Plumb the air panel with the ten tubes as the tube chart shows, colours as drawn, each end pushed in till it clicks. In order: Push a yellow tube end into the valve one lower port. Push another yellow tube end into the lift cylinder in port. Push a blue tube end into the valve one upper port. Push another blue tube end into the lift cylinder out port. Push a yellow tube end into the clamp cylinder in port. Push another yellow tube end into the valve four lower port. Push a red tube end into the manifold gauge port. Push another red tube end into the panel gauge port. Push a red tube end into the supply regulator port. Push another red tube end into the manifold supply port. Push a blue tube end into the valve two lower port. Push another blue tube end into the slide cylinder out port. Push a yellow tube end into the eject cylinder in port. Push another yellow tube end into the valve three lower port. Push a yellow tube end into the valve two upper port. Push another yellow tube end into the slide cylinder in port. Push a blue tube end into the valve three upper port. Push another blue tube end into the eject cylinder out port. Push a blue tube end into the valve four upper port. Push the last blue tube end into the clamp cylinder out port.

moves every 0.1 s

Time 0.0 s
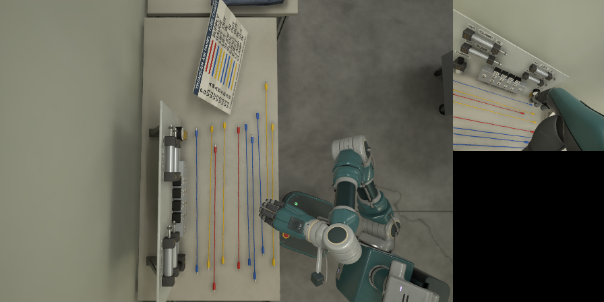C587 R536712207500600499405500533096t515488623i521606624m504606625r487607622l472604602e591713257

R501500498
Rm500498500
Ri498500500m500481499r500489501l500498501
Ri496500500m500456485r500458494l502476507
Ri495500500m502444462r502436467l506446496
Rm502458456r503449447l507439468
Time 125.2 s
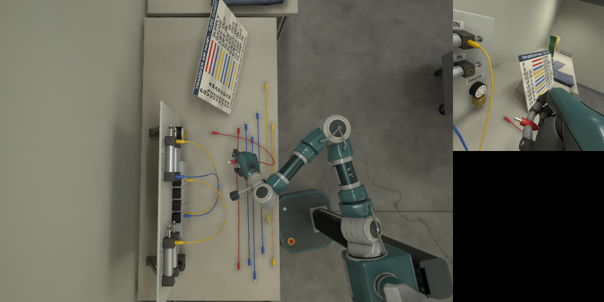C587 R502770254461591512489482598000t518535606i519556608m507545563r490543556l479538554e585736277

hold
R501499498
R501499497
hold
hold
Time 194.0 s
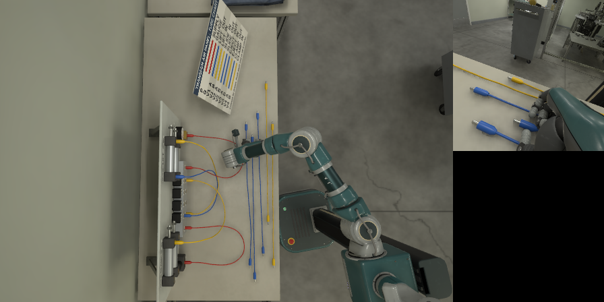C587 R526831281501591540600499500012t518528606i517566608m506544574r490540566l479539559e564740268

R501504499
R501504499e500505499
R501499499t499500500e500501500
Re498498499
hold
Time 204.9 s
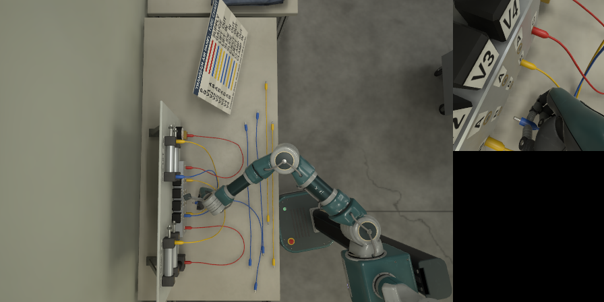C587 R463818207464574443503562578000t518536606i518557608m507545563r490542556l480538554e546739254

hold
R497499500500499498500
R492499499500499497500
R490500499500499497500
R491500499501500497500
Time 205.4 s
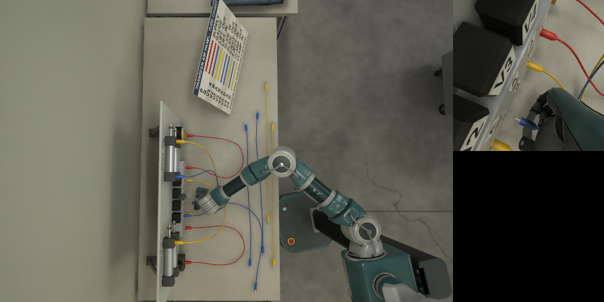C587 R459819207468575442504562578000t518536606i518557608m507545563r490542556l480538554e544740251

R494499499501500498500
R496499499
R497499500
R498499500
R498499499
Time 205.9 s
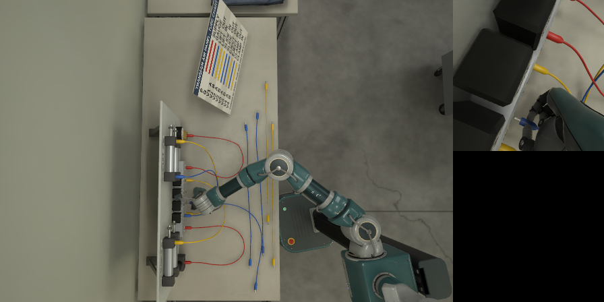C587 R457819207469576443505562579000t518536606i518557608m507545563r490542556l480538554e542740248

R497499499
R497499499
R497498499
R496499499
hold
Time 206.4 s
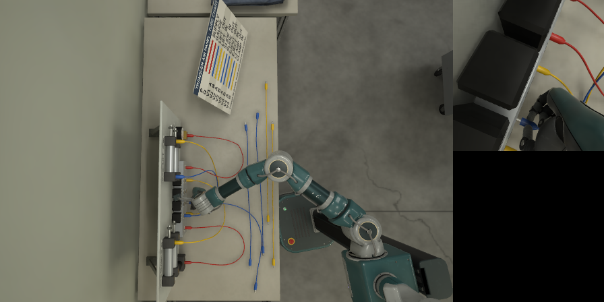C587 R456819207469576443505561579000t517536606i518557608m507545563r490542556l480538554e541741247

R497498499
hold
hold
R502498499e500497501
R507498499e504496505
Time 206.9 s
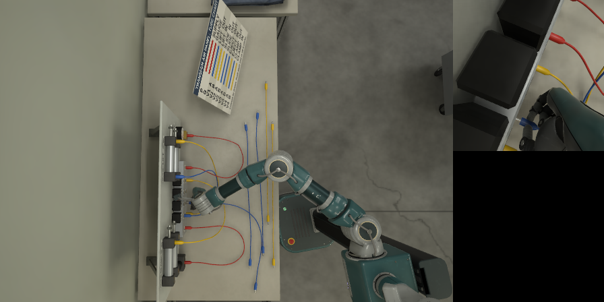C587 R456819207469576443505562579000t518536606i518557608m507545563r490542556l480538554e541740247

R513499499e508497509
R518498499e508497510
R517498499
R512499499
R506500499
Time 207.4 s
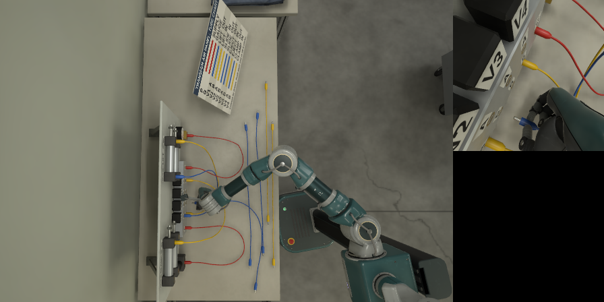C587 R463818207469576443505562579000t518536606i518557608m507545563r490542556l480538554e544738252

R503500499
hold
hold
R499499499500500501500
R497498499500500503500
R494498500500501505500
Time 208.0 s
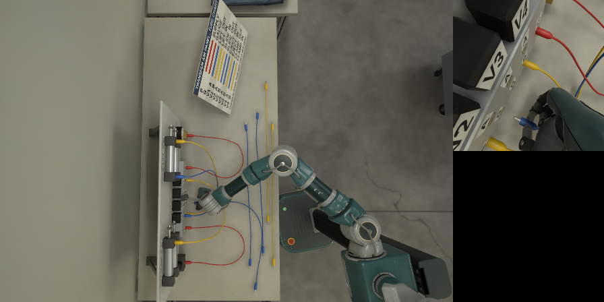C587 R461818207467575443503562579000t518536606i518557608m507545563r490542556l480538554e545739252

R492498500500502507500
R493499499501501506500
R495499499501500504500
R496498499
R497498499
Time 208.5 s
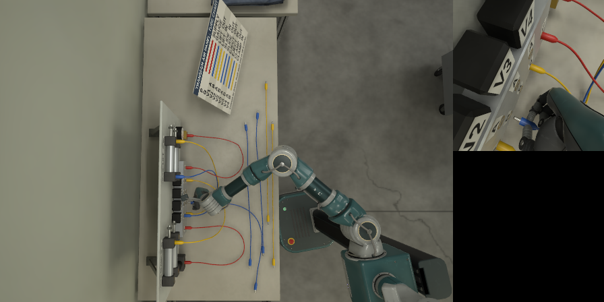C587 R457818207461573443500561579000t518536606i518557608m507545563r490542556l480538554e544739252

R497499499
R498499499
R498499499
R498499500
R497499500
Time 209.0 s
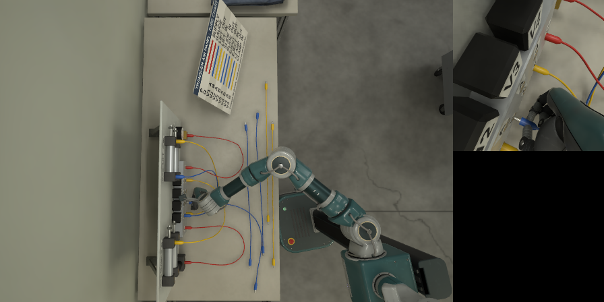C587 R456818207461573443500561579000t518536606i518557608m507545563r490542556l480538554e543739251

R496499499
R496499499
hold
hold
hold
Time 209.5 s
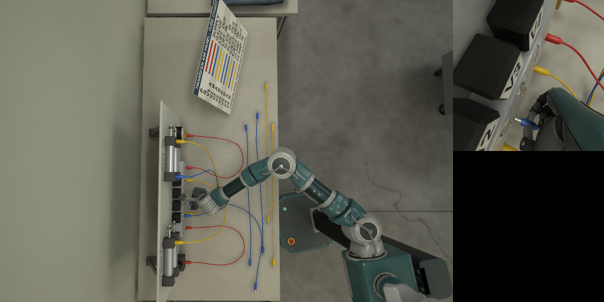C587 R455818207461573444500561579000t517536606i518557608m507545563r490542556l480538554e543740250

R502498499
R507498499
R513499499
R518499500
R517498500
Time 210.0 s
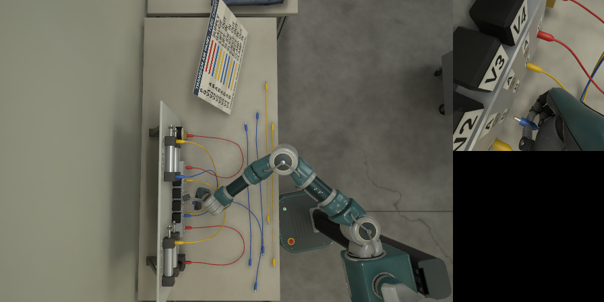C587 R460818207461573444500561579000t518536606i518556608m507545563r490542556l480538554e546739253

R512499499
R506500498
hold
hold
hold
R500499500500500498500
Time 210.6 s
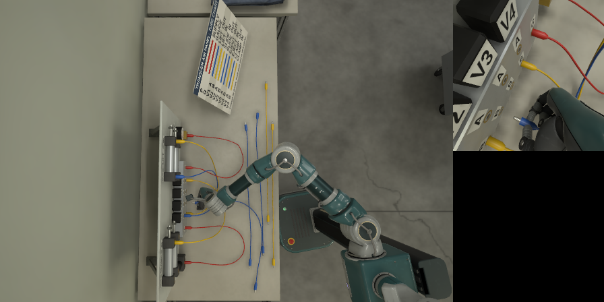C587 R462818207461573444500561579000t518536606i518556608m507545563r490542556l480538554e547739255

R497499500500499496500
R493500499500498493500
R492501498500498491500
R493500498500498492500
R495500499501499495500
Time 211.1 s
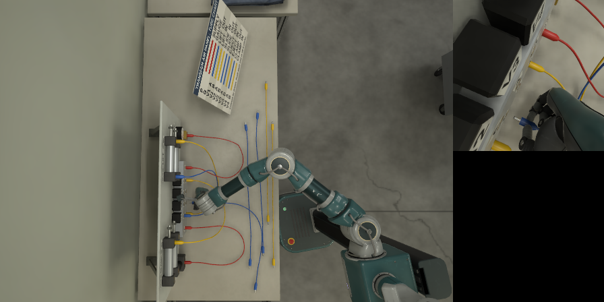C587 R459819207472577442505561579000t518536606i518556608m507545563r490542556l480538554e542739249

R497499500501499498500
R497499499
R497499499500500500500
R498500499
R498499500
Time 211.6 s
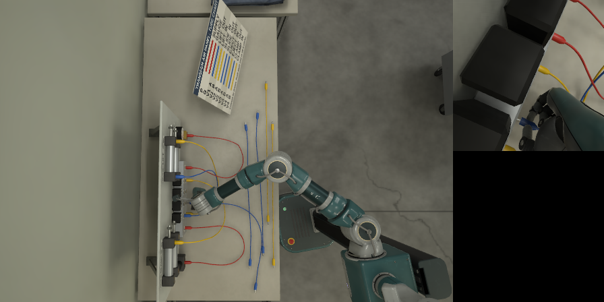C587 R457819207474578443506561579000t518536606i518556608m507545563r490542556l480538554e540740247

R497499499
R497499499
R497499499
R496499499
hold
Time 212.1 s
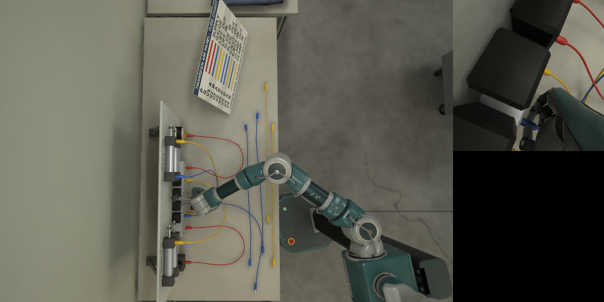C587 R456819207474578443506560579000t517536606i518557608m507545563r490542556l480538554e539740245

hold
hold
R502498499
R507498499
R513499499
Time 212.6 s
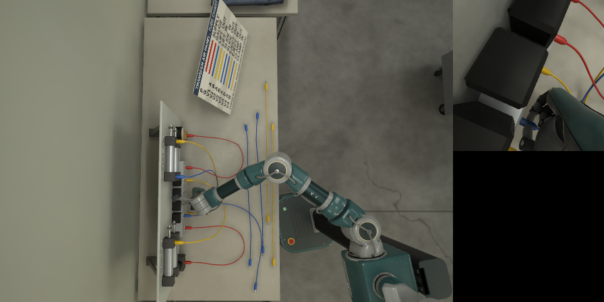C587 R457819207474578443506561579000t518536606i518556608m507545563r490542556l480538554e540740246

R518499499
R517498500e507495509
R513498500
hold
hold
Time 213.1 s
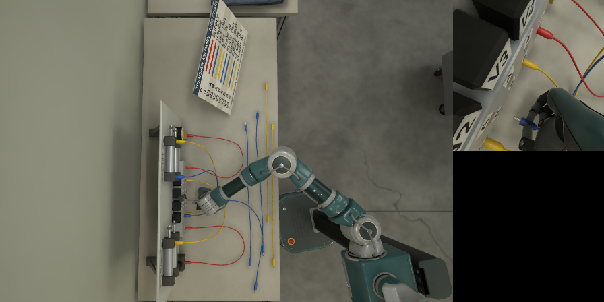C587 R463819207473578443506561579000t518536606i519556608m507545563r490542556l480538554e543738251

hold
hold
R501499499500500501500
R499499499500501503500
R497498499500502507500
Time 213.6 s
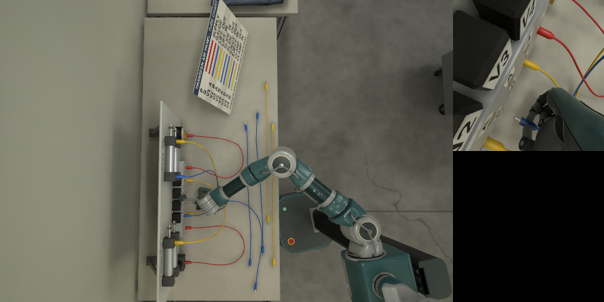C587 R462819207472577443505561579000t518536606i519556608m507545563r490542556l480538554e544738251

R495498499500502509500
R494497500500502510500
R495498500501502509500
R497498499501501507500
R497499499500501504500
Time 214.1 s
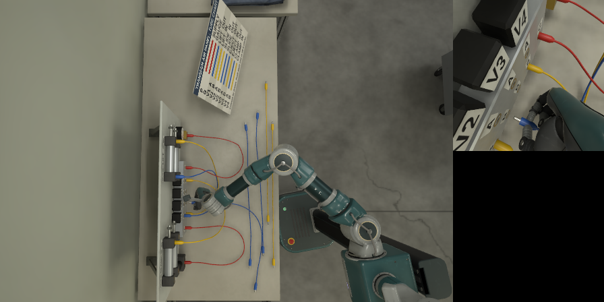C587 R459818207458572444498560580000t518536606i518556608m507545563r490542556l480538554e545739253

R497499499
R497499499
R497499499
R497499499
R498499499
